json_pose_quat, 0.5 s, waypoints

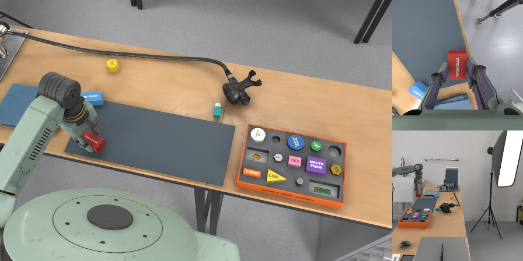R 469 269 76, 0 0 -100, -95 32 0, 37. Camera 88 -147 1000, 45 12 -89, 22 -98 -2
{"arm": {"position": [0.469, 0.269, 0.076], "rotation": [0.000, 0.583, -0.813, 0.001], "gripper": 0.037}}

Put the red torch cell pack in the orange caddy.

{"arm": {"position": [0.495, 0.078, 0.093], "rotation": [0.003, 0.634, -0.773, 0.002], "gripper": 0.028}}
